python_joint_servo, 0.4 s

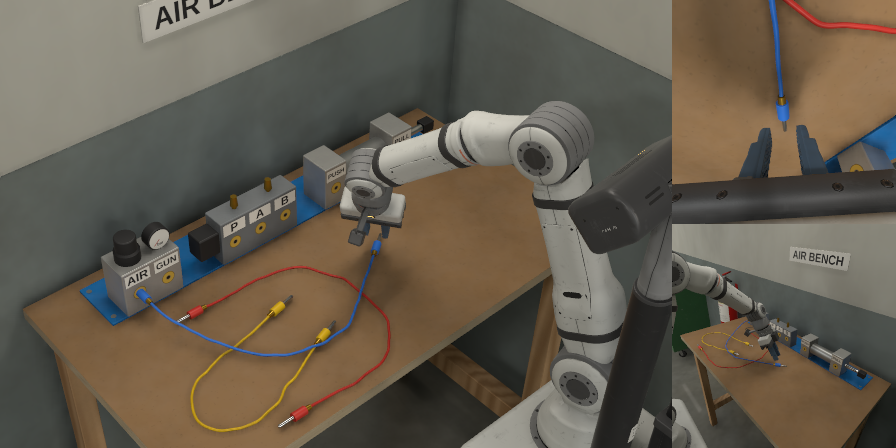R joints -13 15 114 -33 46 88, 557 23 61, 25 -34 -91, 81 59 0, 26. Torso joints 336. Base. Camera -517 1037 1314, 58 -50 -64, -64 -77 1
arm.servo_j([-0.220, 0.257, 1.984, -0.568, 0.799, 1.544])
arm.gripper.move(0.026)
torso.move(0.336)
base.move(0.000, 0.000, 0.000)

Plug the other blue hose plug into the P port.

arm.servo_j([-0.219, 0.278, 1.994, -0.584, 0.773, 1.564])
